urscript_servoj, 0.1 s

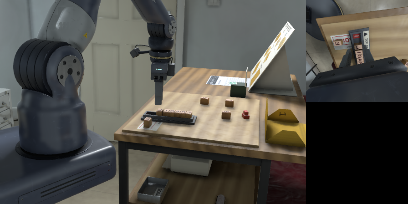R joints -10 38 95 2 47 59, 479 81 79, 0 2 -100, 77 64 1, 37. Torso joints 511. Base. Camera -337 -685 405, 69 67 -29, 70 -71 2
servoj([-0.1785, 0.6588, 1.6562, 0.0322, 0.8246, 1.0383])
rq_move(170)
set_torso([0.511])
set_base([0.000, 0.000, 0.0000])

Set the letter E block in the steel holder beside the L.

servoj([-0.2267, 0.6443, 1.6729, -0.0698, 0.8417, 0.8662])
set_base([0.000, 0.000, -0.0004])
